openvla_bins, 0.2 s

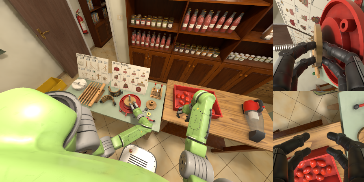R 346 189 671, 0 59 81, -85 -43 32, 34, tips 18 -25 147, 18 25 147, -18 25 147, -18 -25 147. L -41 125 839, -45 -52 72, 14 76 64, 7, tips 18 12 146, 18 -11 145, -18 -12 145, -18 11 146. Base. Head 22 54. Camera 862, 0 -59 -80

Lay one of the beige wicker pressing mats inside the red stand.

128 128 128 128 128 128 69 128 128 128 128 128 128 128 128 128 128 128 128 128 128 130 128 128 128 0 128 137 133 128 115 135 128 115 135 128 142 137 128 128 128 128 128
